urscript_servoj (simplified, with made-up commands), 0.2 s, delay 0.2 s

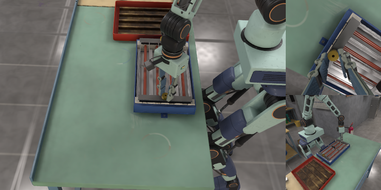R joints -6 27 29 122 -22 36 3, 377 207 79, 0 0 -100, 74 -67 0, 25. Torso joints 329. Base. Camera 477 982 941, -2 -66 -75, -100 -2 4
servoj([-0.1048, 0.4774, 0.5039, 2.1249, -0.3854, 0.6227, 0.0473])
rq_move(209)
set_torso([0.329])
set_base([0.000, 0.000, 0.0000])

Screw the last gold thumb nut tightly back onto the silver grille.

servoj([-0.3022, 0.4463, 0.2744, 2.1213, -0.2088, 0.5953, 0.7662])
rq_move(229)
set_base([0.000, 0.000, -0.0001])
